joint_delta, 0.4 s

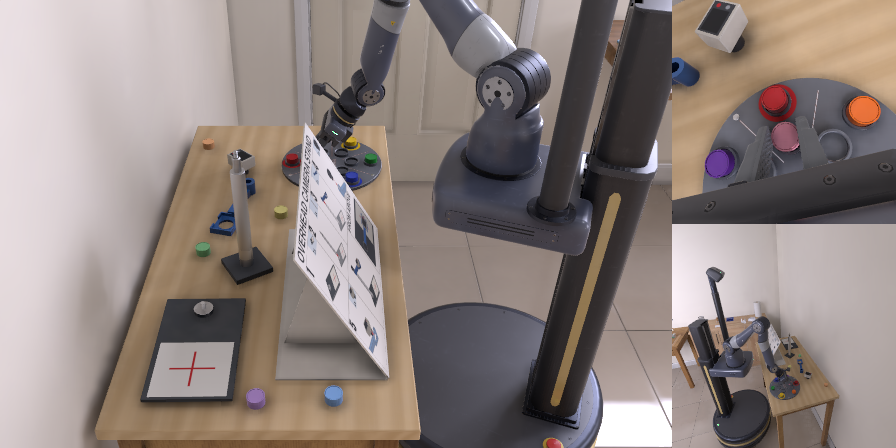R joints 20 58 107 128 26 20, 523 -82 41, 58 16 -80, 27 -96 0, 28. Torso joints 518. Base. Camera -48 1255 898, 28 -75 -60, -94 -35 0

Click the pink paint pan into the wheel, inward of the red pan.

R500538485536515460472 B500500500
